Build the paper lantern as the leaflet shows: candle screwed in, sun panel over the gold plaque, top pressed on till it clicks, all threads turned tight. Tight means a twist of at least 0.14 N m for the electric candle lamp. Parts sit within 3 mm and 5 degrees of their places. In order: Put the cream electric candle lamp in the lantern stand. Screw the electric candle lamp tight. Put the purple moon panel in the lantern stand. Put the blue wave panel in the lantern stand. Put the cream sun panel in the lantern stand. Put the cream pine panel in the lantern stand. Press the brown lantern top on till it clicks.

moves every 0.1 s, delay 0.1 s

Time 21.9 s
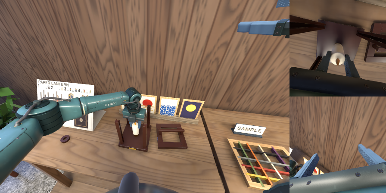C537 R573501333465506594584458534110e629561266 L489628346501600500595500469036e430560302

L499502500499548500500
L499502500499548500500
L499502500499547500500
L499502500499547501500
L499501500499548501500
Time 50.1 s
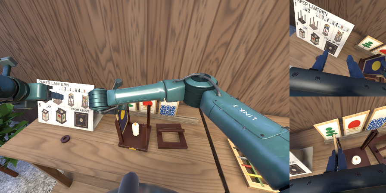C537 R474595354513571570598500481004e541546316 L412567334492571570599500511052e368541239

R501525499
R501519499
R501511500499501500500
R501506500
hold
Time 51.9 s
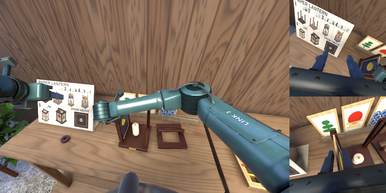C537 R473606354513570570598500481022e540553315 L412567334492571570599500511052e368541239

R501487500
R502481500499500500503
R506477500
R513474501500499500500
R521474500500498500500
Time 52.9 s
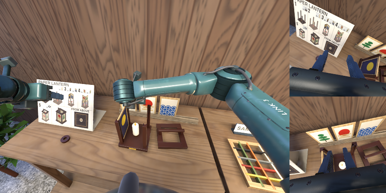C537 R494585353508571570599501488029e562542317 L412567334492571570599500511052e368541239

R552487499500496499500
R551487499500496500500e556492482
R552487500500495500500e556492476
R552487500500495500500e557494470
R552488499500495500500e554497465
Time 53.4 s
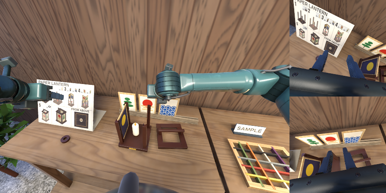C537 R522578353502571571600500497029e593537309 L412567334492571570599500511052e368541239

R551487499500496500500e549499462
R551487499500496500500e545500458
R551488499499495500500
R548488499499495500500
R543489499500496500500
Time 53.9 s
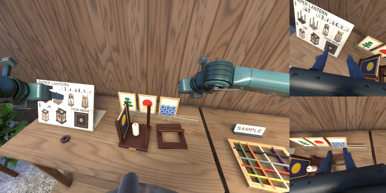C537 R547572352496571570600500505029e619537287 L412567334492571570599500511052e368541239

R535491500500497499500
R527493500500498499500
R519495500500499500500
R512497500500499500500
R506498500
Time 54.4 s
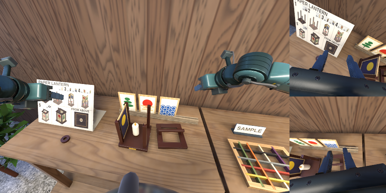C537 R565567352492571570599500511029e629540271 L412567334492571570599500511052e368541239

hold
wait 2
B500501501
B501506503
B503512507
B505519511
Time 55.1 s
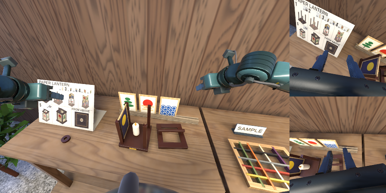C537 R566567352492571570599500511029e629540269 L412567334492571570599500511052e367541239

B506525514
B507529516
B507532518
B508534519
B508535520
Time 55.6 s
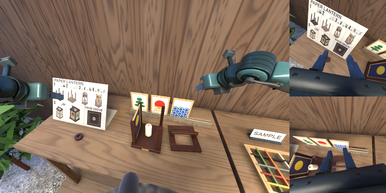C537 R566567352492571570599500511029e630540269 L412567334492571570599500511052e368541239

B508535520
B507533519
B507530517
B506526514
B505521511
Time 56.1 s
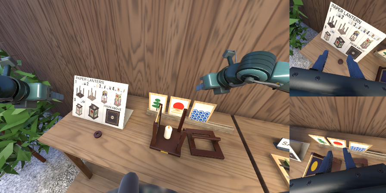C537 R566567352492571570599500511029e630540270 L412567334492571570599500511052e368541239

B503515509
B502509505
hold
hold
hold
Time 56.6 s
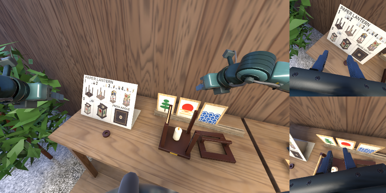C537 R566567352492571570599500511029e630540270 L412567334492571570599500511052e368541239

hold
hold
hold
hold
R502501501500502500500
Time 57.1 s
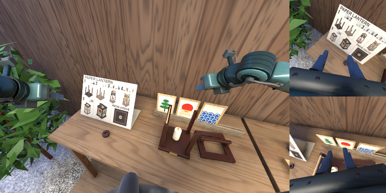C537 R566567352492571570599500511029e630540269 L412567334492571570599500511052e368541239

R504503502500505500500
R508506504500510500500
R512508505500514500500
R515510507500518500500
R518513508500523500500
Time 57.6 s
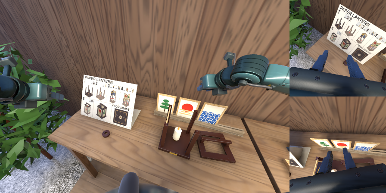C537 R570569353504571570600500495029e629540271 L412567334492571570599500511052e368541239

R522515509500527500500
R524516509500529500500
R524516508500530500500
R523517508500530499500e484500524
R523517508500530499500
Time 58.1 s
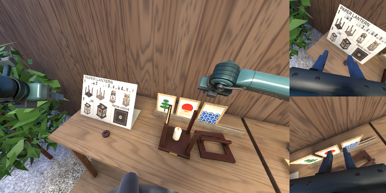C537 R582578358537572559584501446029e624541281 L412567334492571570599500511052e368541239

R523516507500530500500
R523517506500530500500
R522516506500530500500
R521516506499529500500
R521516506500529500500
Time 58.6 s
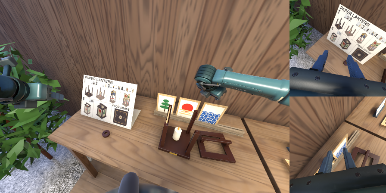C537 R593586361561572534547501412029e615543293 L412567334492571570599500511052e368541239

R521517506500530500500
R519517506500529500500
R517515505500527500500
R516514504500525500500
R513511504500520500500
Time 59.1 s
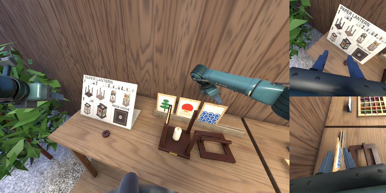C537 R604594364569572497495500400029e604548302 L412567334492571570599500511052e368541239

R510509503500516500500
R506506502500511500500
R504504501501506499500
R502501501501503499500
R501500501500501500500
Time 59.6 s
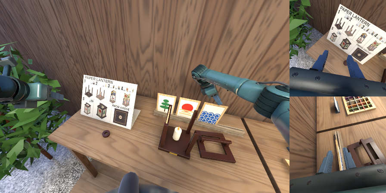C537 R609599366566572478468501405029e596551307 L412567334492571570599500511052e368541239

R500500500
hold
R500501500500500500497
R499504501501500500497
R498508502
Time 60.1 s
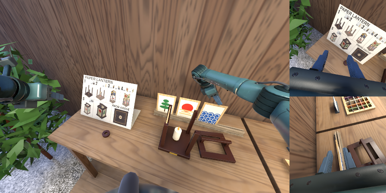C537 R609599366565572478467501406026e596551307 L412567334492571570599500511052e368541239

R498514502501500499495
R498518502501501499492
R499518501
R500516501
R500512500
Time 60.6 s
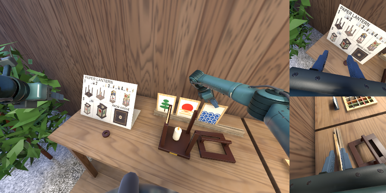C537 R608607367566572478467502406018e594555308 L412567334492571570599500511052e368541239

R500508500
R500504500
hold
hold
R500500500501500500482
hold
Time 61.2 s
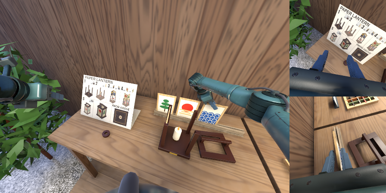C537 R608610367566572479467502406018e593557308 L412567334492571570599500511052e368541239

hold
hold
hold
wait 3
R500497500
R500494500
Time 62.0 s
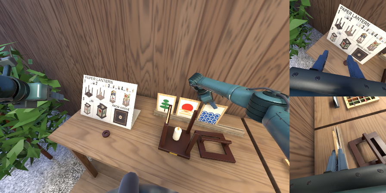C537 R608610367566572479467503406004e593557308 L412567334492571570599500511052e368541239

R499489499
R499484496
R497476491
R495470486e515479494
R492464482498498501500e518468491
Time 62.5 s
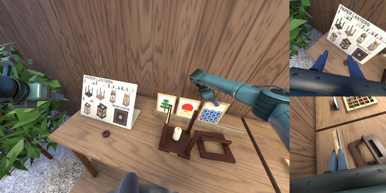C537 R607603365566572480467504406004e597553306 L412567334492571570599500511052e368541239

R491460480499495500500e519465488 Le500500500
R489455482499491500500e517463487
R488452486499486500500e514461486
R488449493499481500500e510458485
R488448499500477501500e507458484
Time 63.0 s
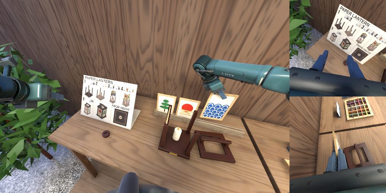C537 R602581356568572489481503402004e606535300 L412567334492571570599500511052e368541239

R486450503500475501500e504457482
R486456504499473500500e505465481
R486466505499472500500e508479482
R485476505500471500500e512491483
R484485505500471500500e515498483
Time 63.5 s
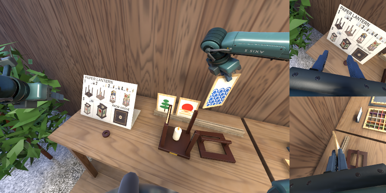C537 R595557357566573520528502404004e610516291 L412567334492571570599500511052e368541239

R483493505500470500500e516503484
R482498505500470501500e517506483
R482499504500470501500e518512484
R481500503500469500500
R481500502500469500500
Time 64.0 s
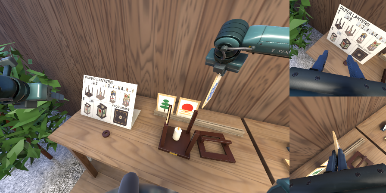C537 R586553359545573552574502433004e618518282 L412567334492571570599500511052e368541239

R481500502500470501500
R481500502500470501500
R481501501500469500500
R480500500500469500500
R480499500500469500500
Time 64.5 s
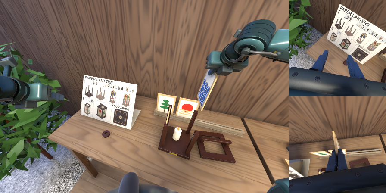C537 R576553360514573567598501478004e625526274 L412567334492571570599500511052e368541239

R480499499500469500500
R480500498500469501500e504505493
R480500498501469501500e502503496
R481500498501470500500
R481500497500470500500
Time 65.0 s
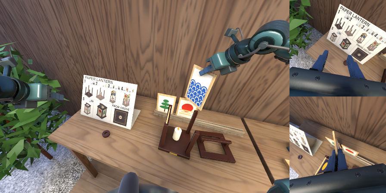C537 R564552360471572563591501540004e628529270 L412567334492571570599500511052e368541239

R481500496500469500500
R482500496501469500500
R483501496501471500500
R485503496500474500500
R488505496500479500500
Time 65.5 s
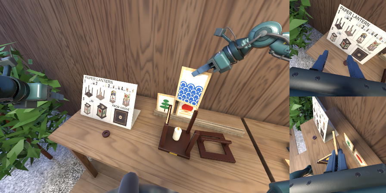C537 R555553358443572539557501582004e626530275 L412567334492571570599500511052e368541239

R492505497501484500500
R495505498501490500500
R498504499500495500500
hold
hold
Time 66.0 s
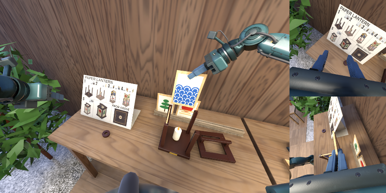C537 R551555357435572523534500594004e623531280 L412567334492571570599500511052e368541239

hold
R499501499e500497499
Re500497499
R499502499
R499504499
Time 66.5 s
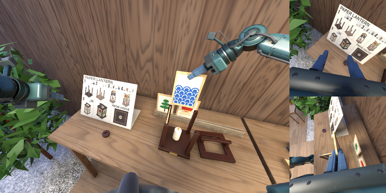C537 R550556356435572523533500594004e623530280 L412567334492571570599500511052e368541239

R499506499
R499506499
R499505499
R499505500
R500506500
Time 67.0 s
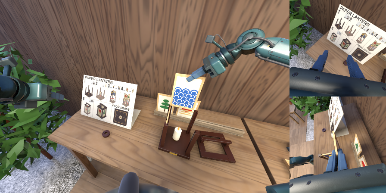C537 R550558356435572523533500594004e623531280 L412567334492571570599500511052e368541239

R500506500
R500507500
R500500501500500500500
hold
hold
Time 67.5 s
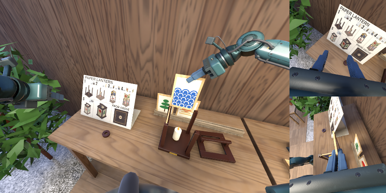C537 R550559356434572523534500594004e624532280 L412567334492571570599500511052e368541239

hold
hold
hold
R500498499
R500495499500500499500
R500493500
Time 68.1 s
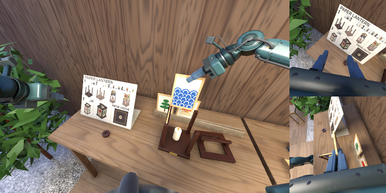C537 R550559356434572523533500594004e624531280 L412567334492571570599500511052e368541239

R499493501
R499496500
R500498500
hold
hold
R500501500
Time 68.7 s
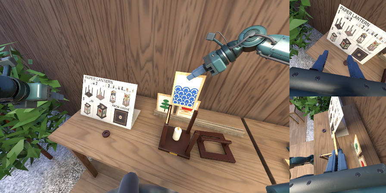C537 R550556356435572523533500594004e623530280 L412567334492571570599500511052e368541239

R500502500
R500503500
R500504499
R500505499
R500506500
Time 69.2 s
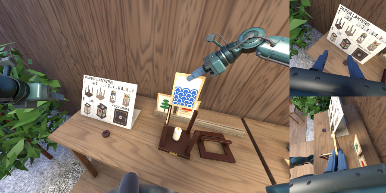C537 R550557356435572523533500594004e623531280 L412567334492571570599500511052e368541239

R500506500
R500505500
R500506500
R500507500499499500500
R500500501500500500500
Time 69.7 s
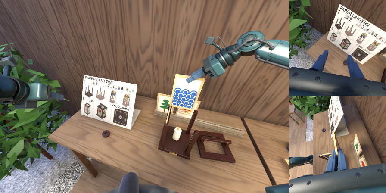C537 R550559356434572524533499594004e624532280 L412567334492571570599500511052e368541240

R499500501499500499500
hold
hold
hold
hold
R500498499
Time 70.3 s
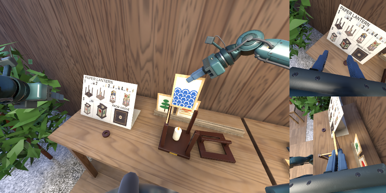C537 R550559356435572523533500594004e624532280 L412567334492571570599500511052e368541239

R500495499
R499493500
R499493501
R500495501
hold
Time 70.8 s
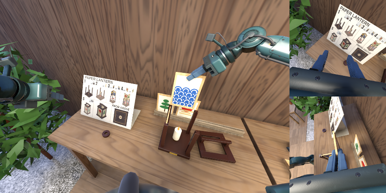C537 R549556356435572523533500594004e623531280 L412567334492571570599500511052e368541239

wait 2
R500501500
R501501499
R502502498
R503502498
R504503498
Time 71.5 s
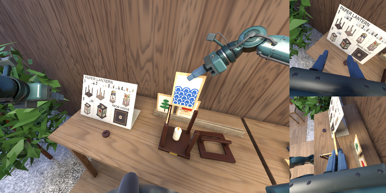C537 R550557355435572523533500594004e624531280 L412567334492571570599500511052e368541239

R504503498
R503503499
R502503499500501500500
R501504499
R500505499
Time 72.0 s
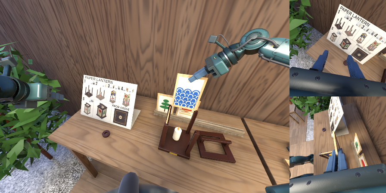C537 R552558355435572523534500594004e625532278 L412567334492571570599500511052e368541239

R500505500
R500505500
R500507500
R501500501
R501500501
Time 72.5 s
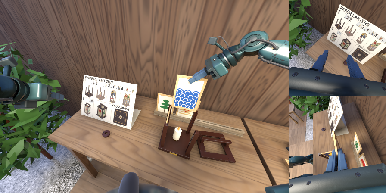C537 R552559355435572524534499594004e625532278 L412567334492571570599500511052e368541239

hold
hold
hold
hold
R500497500
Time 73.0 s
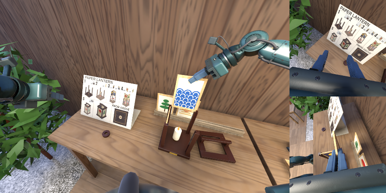C537 R552559355435572524534500594004e625533278 L412567334492571570599500511052e368541239

R500494500
R500493500
R500493500
hold
hold
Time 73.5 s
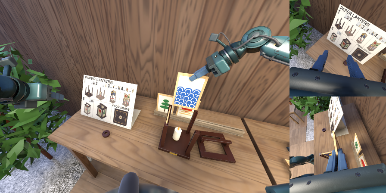C537 R552556355435572523534500594004e625532278 L412567334492571570599500511052e368541239

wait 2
R500501500
R501502501
R501504502500499500500
R501505502
R500505501
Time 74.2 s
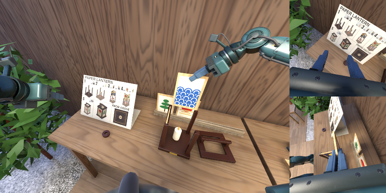C537 R552557355435572523533500594004e624532278 L412567334492571570599500511052e368541239

R500505501
R500505501
R500505500
R500504500
R500504500
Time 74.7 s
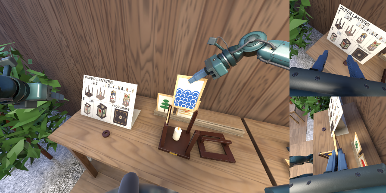C537 R552560355435572523533500594004e624533279 L412567334492571570599500511052e368541239

R500503500
R500503500
hold
hold
hold
R500504500
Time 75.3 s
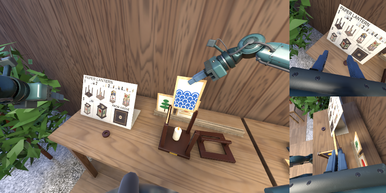C537 R552561355435572523533500594004e625533279 L412567334492571570599500511052e368541239

R500510500
R501519500
R501526500
R500533500
R500538499
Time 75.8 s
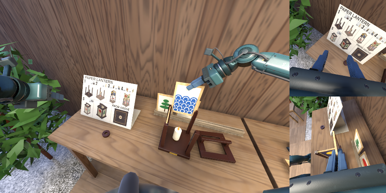C537 R552570355435572523533500594004e625536278 L412567334492571570599500511052e368541239

R500540499
R500540499e500508501
R500540499e499506502
R500540499
R500536500
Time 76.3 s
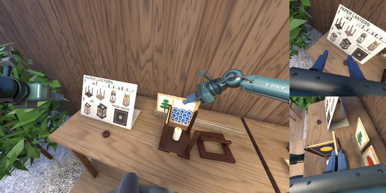C537 R552592355435572523533500594004e625540278 L412567334492571570599500511052e368541239

R500532500
R500525499
R500519499
R500511500
R500505500
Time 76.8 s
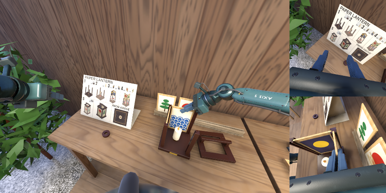C537 R552605355435572523533499594004e624545280 L412567334492571570599500511052e368541239

hold
hold
R500501500499500500518
hold
hold
hold
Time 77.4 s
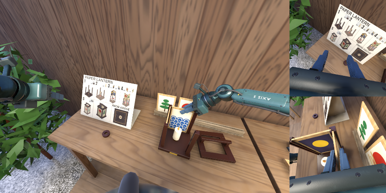C537 R552607355435572523533500594016e624545281 L412567334492571570599500511052e368541239

hold
hold
R500497500
R500493500
R500487500
R500483500500500500505
